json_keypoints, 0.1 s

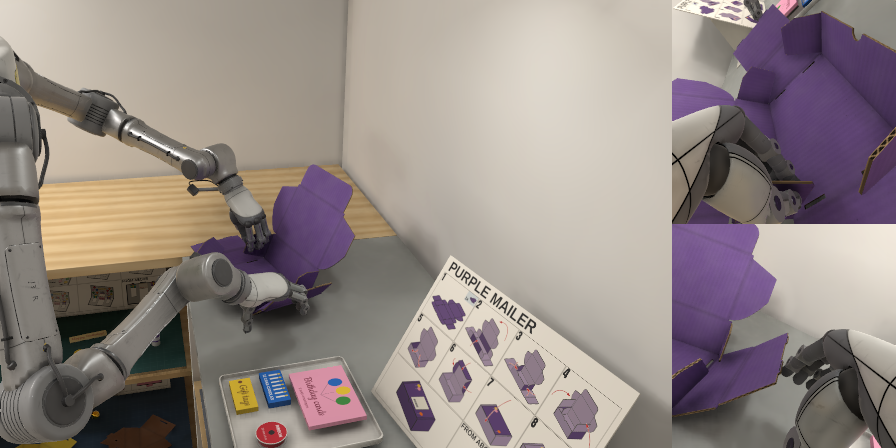R 506 -231 82, 25 28 -93, 97 -9 23, 99, tips 9 -6 134, 25 108 135, 6 109 135, -11 109 131. L 624 117 51, 21 3 -98, -15 99 0, 0, tips 17 -41 133, 24 -55 135, 6 -57 135, -11 -59 130. Base. Camera 5 -1250 817, 49 76 -43, 85 -52 3
{"right": {"points": [476.4, -265.5, 193.4, 448.7, -226.4, 68.4, 563.8, -236.5, 96.2], "thumb": [9.3, -6.5, 133.8], "index": [25.2, 108.2, 135.4], "middle": [6.4, 108.9, 135.2], "ring": [-11.5, 109.0, 131.4]}, "left": {"points": [598.0, 112.7, 168.5, 622.0, 126.4, 51.2, 625.0, 106.6, 51.3], "thumb": [17.1, -41.1, 133.4], "index": [24.0, -55.0, 134.5], "middle": [6.2, -57.0, 134.9], "ring": [-10.9, -58.6, 130.5]}, "base": [0.0, 0.0, 0.000]}

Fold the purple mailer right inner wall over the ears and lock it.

{"right": {"points": [473.9, -242.1, 188.5, 448.1, -202.7, 63.1, 562.7, -216.1, 91.7], "thumb": [9.5, -5.9, 134.1], "index": [25.1, 108.3, 135.3], "middle": [6.4, 109.0, 135.2], "ring": [-11.4, 109.2, 131.4]}, "left": {"points": [593.0, 109.5, 157.7, 614.7, 124.3, 40.2, 618.5, 104.6, 40.1], "thumb": [14.6, -54.1, 129.4], "index": [22.4, -46.1, 130.6], "middle": [5.9, -55.1, 134.1], "ring": [-10.8, -57.2, 129.8]}, "base": [-0.1, -0.1, 0.000]}
